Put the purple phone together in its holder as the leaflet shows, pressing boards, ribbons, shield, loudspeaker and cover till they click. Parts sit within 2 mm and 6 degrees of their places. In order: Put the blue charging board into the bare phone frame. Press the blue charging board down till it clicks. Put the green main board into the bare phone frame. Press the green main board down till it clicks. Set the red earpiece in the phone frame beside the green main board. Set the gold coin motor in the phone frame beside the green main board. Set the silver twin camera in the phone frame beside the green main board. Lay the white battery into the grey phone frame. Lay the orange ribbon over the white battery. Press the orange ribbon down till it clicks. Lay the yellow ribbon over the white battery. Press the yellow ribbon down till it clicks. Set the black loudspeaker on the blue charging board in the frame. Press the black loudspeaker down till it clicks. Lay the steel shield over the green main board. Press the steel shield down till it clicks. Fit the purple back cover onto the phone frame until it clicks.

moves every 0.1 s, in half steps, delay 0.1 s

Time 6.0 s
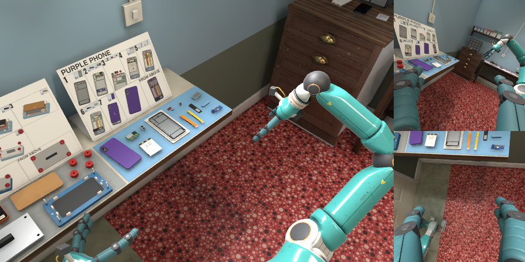C545 R567689442459590515555511583126t500425646i512574647m488574647e644672394 L454687348540507591588469464126t500575645i512426647m488426647e429756274

hold
R500494500 L500494500e498490486
R501482498e501490504 L501482498e496470462
R501466498e502480508 L501468498e496450447
R501454498e501472510 L501456498e496436447
R500446500500500500500e497468513 L502446499e494426454
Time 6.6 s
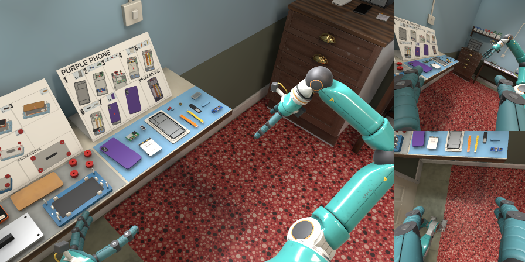C545 R568683442459590515555511583126t500425646i512574647m488574647e644669395 L454682348540507591588469464126t500575645i512426647m488426647e428750268

R498448501e497468513 L502448499e497432464
R498454501e499468511 L500452500e501442473
R499500498 L499500498500500500500
L498496499
hold
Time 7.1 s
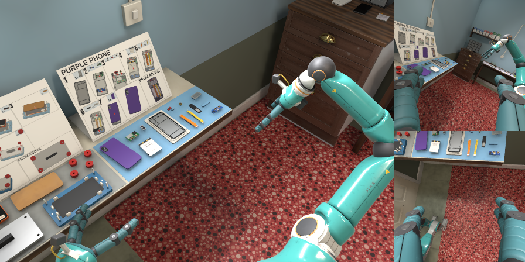C545 R568677442459590515555511583126t500425646i512574647m488574647e643665398 L454675348540507591588469464126t500575645i512426647m488426647e427739262

hold
L498500499
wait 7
B503498500
B509494501
B517488502
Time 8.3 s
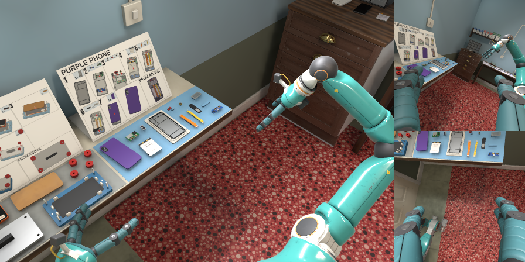C545 R568676442459590515555511583126t500425646i512574647m488574647e643665398 L454675348540506591588469463126t500575645i512426647m488426647e427739262

B525483504
B532478505
B538473506
B543470507
B548467508
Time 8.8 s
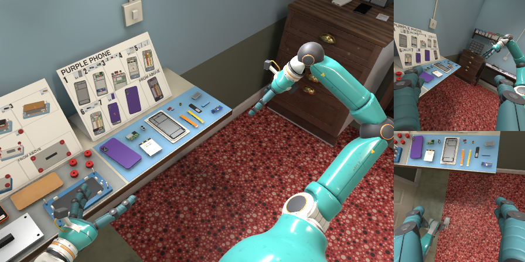C545 R563676462459590515553511584126t500425646i512574647m488574647e640665416 L451675366539506592588469465126t500575645i512426647m488426647e426739277

B551465508
B553464508
B553464508
B553464508
B551465508
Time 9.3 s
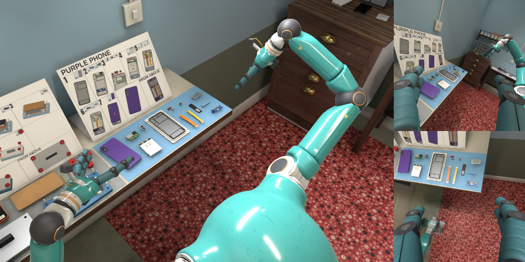C545 R554676495458590513551511586126t500425646i512574647m488574647e632665451 L445675396536507593589469468126t500575645i512426647m488426647e422739306

B548468508
B543471507
B537474506
B531478505
B524484504
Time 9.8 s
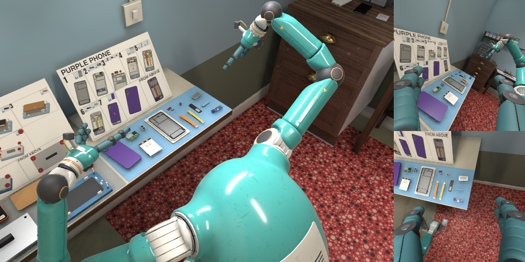C545 R545677524458590512548511587126t500425646i512574647m488574647e624665483 L438675422533507594590469470126t500575645i512426647m488426647e418739332

B516489503
B508494501
hold
hold
hold
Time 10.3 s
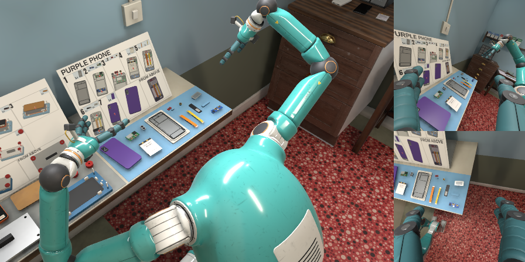C545 R543677530458590512548511587126t500425646i512574647m488574647e621665492 L437675428533507594590469471126t500575645i512426647m488426647e417739340

hold
hold
hold
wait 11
R498500499498500501500
R493502496497500503500
